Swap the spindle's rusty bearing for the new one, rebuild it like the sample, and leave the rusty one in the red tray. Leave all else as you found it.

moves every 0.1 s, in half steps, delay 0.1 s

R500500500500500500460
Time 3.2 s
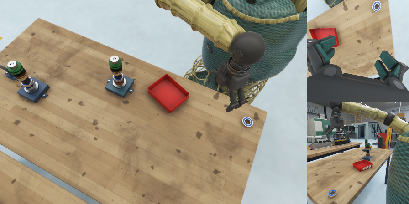C561 R563669352500600500539500408112e497627451

R494500504500502500460
R483500510500506500460
R463502521500514500467
R443504532500522500500
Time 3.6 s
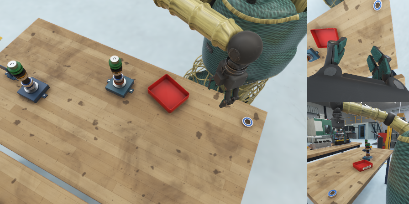C561 R561669354500600500536500407065e496627453

R423504541500530500500
R412504547500534500500
R409506550500536500500
R406506551500536500500
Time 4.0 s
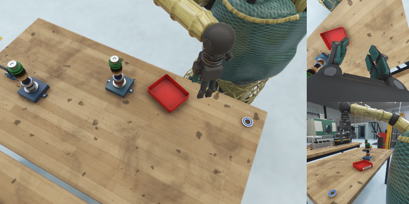C561 R544670363500600500513500401059e488627466

R406506551500536500500
R406506551502536501500
R406506551502536501500
R407504549502538501500
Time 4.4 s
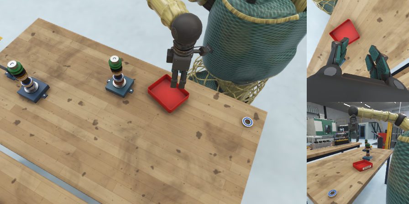C561 R523672374500600500486500401059e480627483

R406504551500538500500
R406506551500536500500
R406506551502534501500
R407506549502536501500
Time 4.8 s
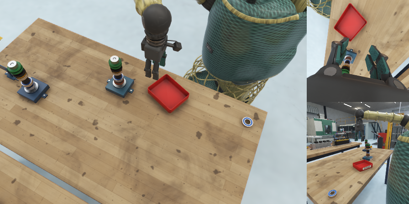C561 R502673385501600500459500409059e475629500

R409504549499536502500
R409504549499536502500
R406506551502536501500
R407506549502536501500
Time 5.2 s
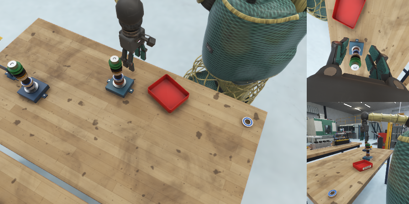C561 R482674396500600500435500424059e472630514

R412506547500534500500
R422504543499530502500e493514541
R440504533501524503500
R461502520502516501500
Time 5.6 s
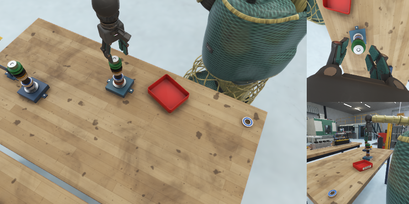C561 R464676406500600500419500442059e471633524

R481500509500508500500
hold
R500500500
hold
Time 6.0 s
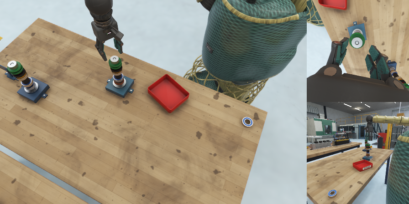C561 R459676408501600500416500446059e471634527

hold
hold
R500500500500502500500
R503504497500510500500
R508512497500518500500
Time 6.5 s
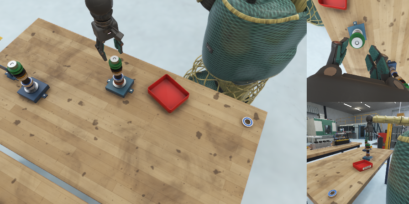C561 R459676408500600500415500447059e471634527

R511518496500528500500
R509522495500534500500
R509524495502536501500
R506524496500536500500
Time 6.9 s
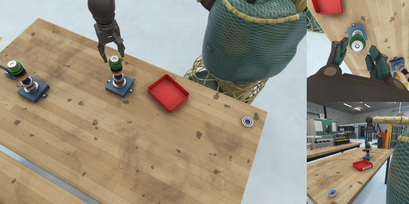C561 R461680407500600500407500464059e471633527

R503520497500530500500
R502516501500526500487
R501510498500536500500
R500502500500550500500
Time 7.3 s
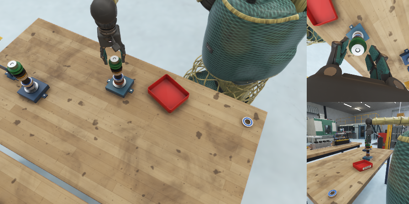C561 R462684407500600500401500487054e472631526

R500498500500570500500
R502498501500588500500
R500498500500598500500e520466498
R500498500499600502500
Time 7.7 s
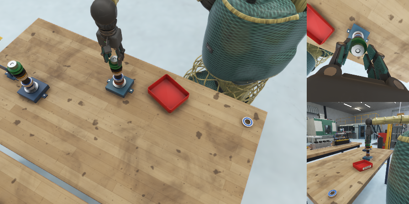C561 R462685407500600500407500538046e475626526

R500500500499600502500
R503500499500598500500
R501498498500598500500
R500498500500600500500
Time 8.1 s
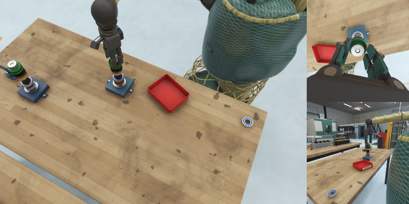C561 R462685407500600500458500591046e481617525

R500498500500600500500
R500500500500598500500
R500500500500598500500
R500498500500598500500e538462484
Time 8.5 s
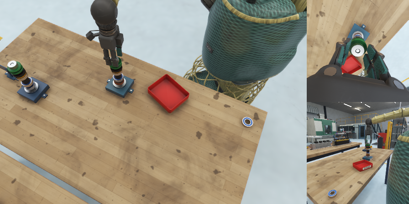C561 R462685407500600500531500595046e488608522

R500498500500598500500
R500498500500600500500
R501498498500600500500
R502498501502594501500
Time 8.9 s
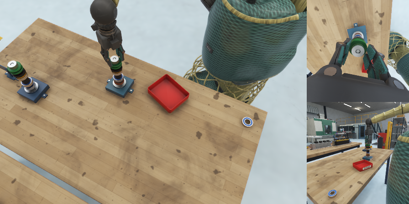C561 R462685407500600500588500548046e498599518

R500500500502578501500
R500500500499558502500
R500500500499532502500
R500498500500510500500
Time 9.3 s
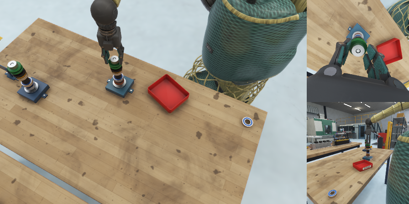C561 R462685407500600500600500490046e507591512

hold
R500500500500500500460
R500500500500500500460
R500500500500500500460
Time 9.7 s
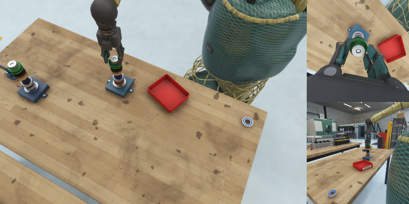C561 R462685407500600500599500486045e508591512

R498500499500500500466
R498500499500496500500
R498500499500478500500
R498500499500454500500
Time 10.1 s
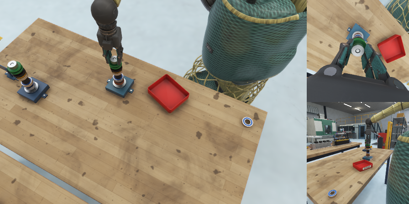C561 R462685407500600500599500487034e508591512

R500500500500424500500
R500500500500402500500
R500500500500392500500
R500500500500390500500
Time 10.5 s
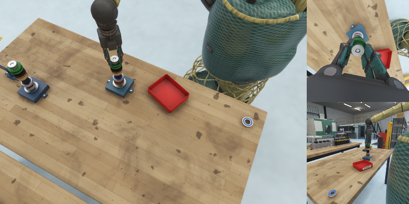C561 R462684407500600500593500537034e500597517

R500500500498392499500
R500500500498392499500
R500500500500392500500
R500500500500392500500
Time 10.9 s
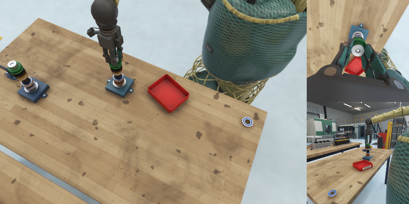C561 R462684407500600500536500593033e489607522

R500500500501392498500
R500500500501392498500
R500500500500394500500e463552510
R500500500500394500500
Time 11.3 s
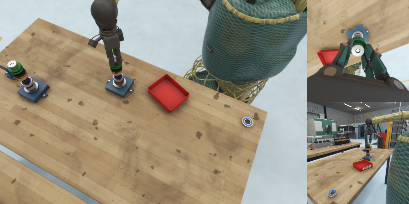C561 R462684407500600500456500590033e481617525

R500500500500392500500
R500500500500392500500
R500500500500392500500
R500500500500392500500
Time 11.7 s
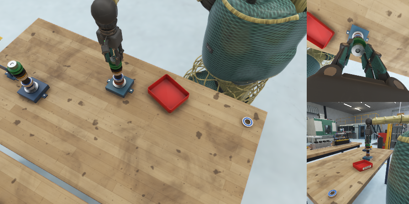C561 R462684407500600500405500531033e474627526

R500500500500392500500
R500500500500392500500
R500500500500392500500
R500502500500392500500e479540497
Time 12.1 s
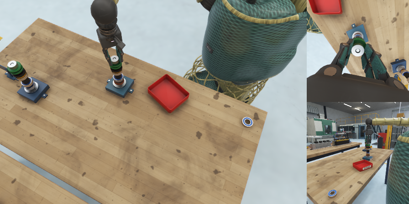C561 R462684407500600500413500452033e470635526

R500502500500392500500
R500502500500392500500
R500502500500394500500
R500502500500398500500
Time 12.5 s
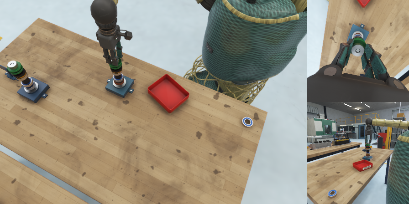C561 R462684407500600500475500403033e466643526

R500502500500398500500e486534492
R500502500500396500500
R501502498500396500500
R501502498500398500500
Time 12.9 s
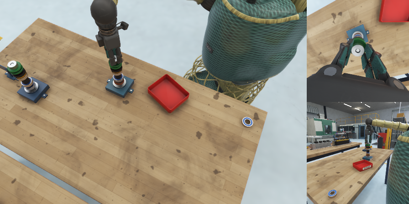C561 R462684407500600500550500414033e463650525

R501502498500412500500
R501502498500434500500e493522497
R501502498500460500500
hold
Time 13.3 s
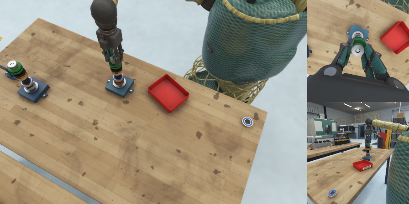C561 R462684407500600500592500461033e461655523

hold
R501502498500522500512
R501502498500548500500
R501500498500574500500
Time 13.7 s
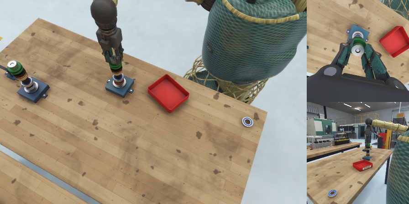C561 R462684407500600500593500462036e461655523

R502498501500592500500
R502498501500602500500e509476508
R500500500499602502500
R501500498500602500500
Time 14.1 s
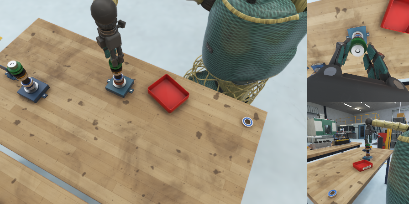C561 R462684407500600500551500414046e463650524

R502498501500602500500
R500498500500604500500
R500498500500606500500e512472503
R501500498500608500500
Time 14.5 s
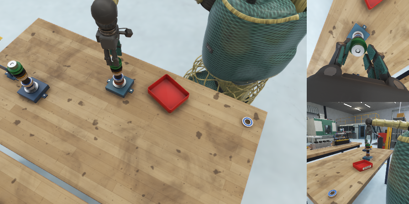C561 R462684407500600500476500403046e466643526

R500500500500608500500
R500498500500608500500
R500498500499608502500
R501500498499608502500
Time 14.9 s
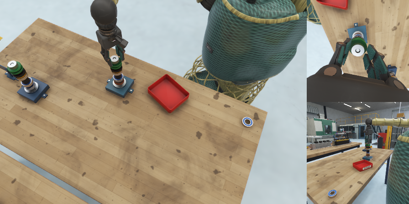C561 R462684407500600500413500451046e469636526

R502500501500608500500e519468502
R502498501500608500500
R500498500500606500500
R501498498500606500500
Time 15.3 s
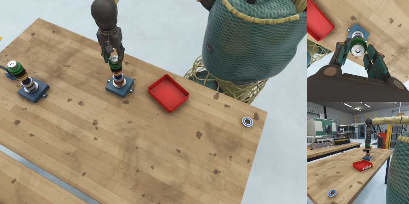C561 R462684407500600500405500530046e474628526

R500500500500608500500
R500500500500608500500
R500498500499608502500
R501498498499608502500
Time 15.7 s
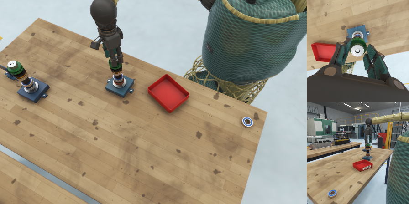C561 R462684407500600500456500590046e480618525

R502498501500608500500e533458490
R500500500500606500500
R500500500500606500500
R500498500500608500500
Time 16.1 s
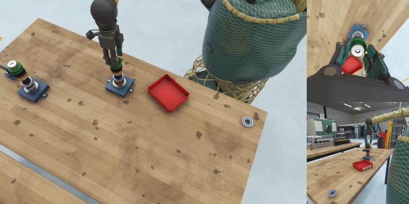C561 R462684407500600500535500594046e488609523

R500498500500608500500
R500498500500608500500
R500498500500606500500
R500498500501590503500
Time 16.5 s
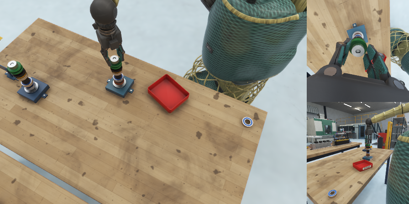C561 R462684407501600500592500538046e498598518

R500500500502568501460
R503500499500524500460
R500500500500478500460
R497500501500436500490
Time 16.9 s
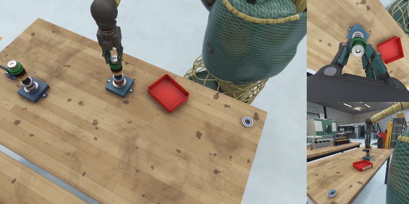C561 R462684407500600500600500492034e506592513

R500500500500406500490
R500500500500394500490
R500500500500392500500
R500500500500390500500
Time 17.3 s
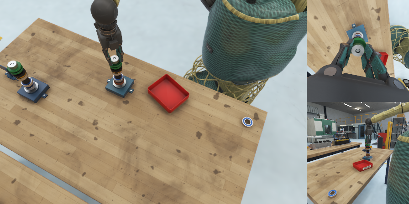C561 R462684407500600500587500550033e497599518

R500500500498390499500
R500500500498392499500e451556522
R500500500500392500500
R500500500500392500500
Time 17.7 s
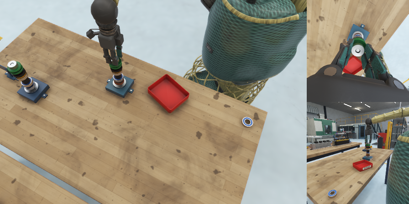C561 R462684407500600500522500598033e487610523

R500500500501392498500
R500500500501392498500
R500500500500392500500
R500500500500394500500
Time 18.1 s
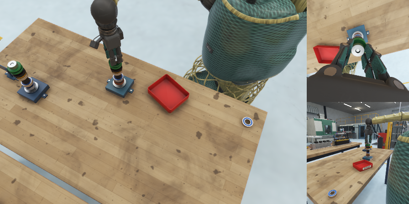C561 R462684407500600500444500583033e479620525

R500500500500394500500
R500500500500392500500
R500500500500392500500e473546501
R500500500500392500500
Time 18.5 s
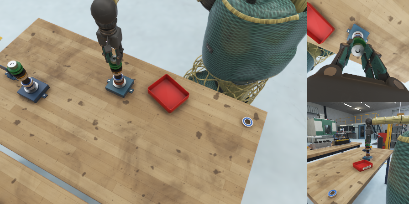C561 R462684407500600500401500517033e473629526

R500500500500392500500
R500500500500392500500
R500500500500392500500
R500500500500392500500
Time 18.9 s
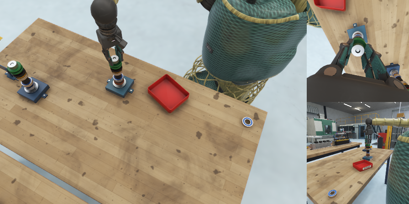C561 R462684407500600500420500440033e469638526

R500500500500392500500e482538496
R500500500500394500500
R500500500500396500500
R500500500500398500500
